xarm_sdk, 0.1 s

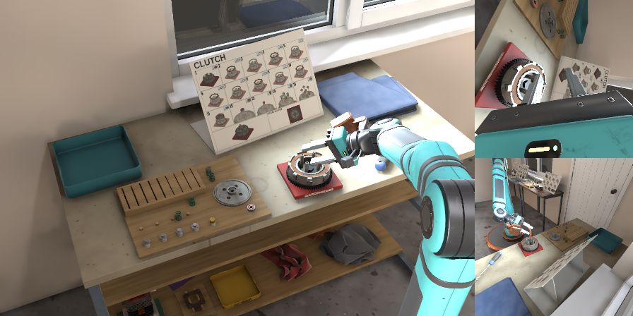R 560 -239 132, 78 40 -48, 36 34 87, 45. Camera -161 671 1103, 57 -50 -65, -68 -74 -2
arm.set_servo_cartesian([559.8, -238.7, 132.3, 119.1, 6.9, 121.2])
arm.set_gripper_position(348)

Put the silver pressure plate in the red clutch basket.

arm.set_servo_cartesian([598.1, -186.9, 125.6, 137.2, 9.2, 132.4])
